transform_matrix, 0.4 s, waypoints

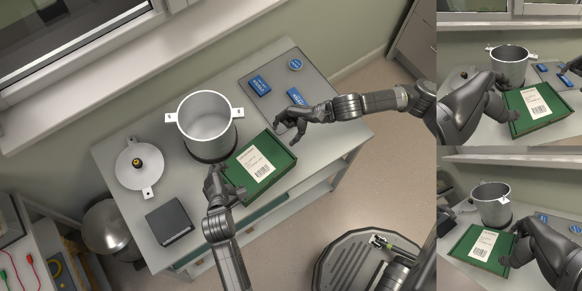R 581 -108 175, 13 60 -79, 96 -26 -4, 39, tips 15 10 125, 15 84 126, 6 44 75, -10 40 66, -22 39 59. L 633 99 178, -9 -61 -79, -96 25 -8, 60, tips 15 -10 124, 24 -84 125, 6 -85 125, -10 -40 66, -21 -40 59. Base. Camera 366 349 1294, 30 -26 -92, -81 -58 -10
right matrix: 0.230 0.965 0.130 0.581 0.757 -0.261 0.599 -0.108 0.612 -0.040 -0.790 0.175; gripper: 0.039; thumb: 0.015 0.010 0.125; index: 0.015 0.084 0.126; middle: 0.006 0.044 0.075; ring: -0.010 0.040 0.066; little: -0.022 0.039 0.059
left matrix: -0.251 -0.964 -0.093 0.633 -0.751 0.254 -0.610 0.099 0.611 -0.083 -0.787 0.178; gripper: 0.060; thumb: 0.015 -0.010 0.124; index: 0.024 -0.084 0.125; middle: 0.006 -0.085 0.125; ring: -0.010 -0.040 0.066; little: -0.021 -0.040 0.059
base: 0.000 0.000 0.000

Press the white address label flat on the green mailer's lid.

right matrix: 0.230 0.965 0.125 0.569 0.758 -0.258 0.600 -0.120 0.611 -0.043 -0.791 0.188; gripper: 0.040; index: 0.015 0.085 0.126; middle: 0.006 0.043 0.074; ring: -0.010 0.040 0.065; little: -0.021 0.039 0.060
left matrix: -0.250 -0.963 -0.097 0.629 -0.751 0.256 -0.609 0.116 0.611 -0.080 -0.787 0.191; thumb: 0.015 -0.009 0.124; index: 0.024 -0.085 0.125; ring: -0.010 -0.041 0.066
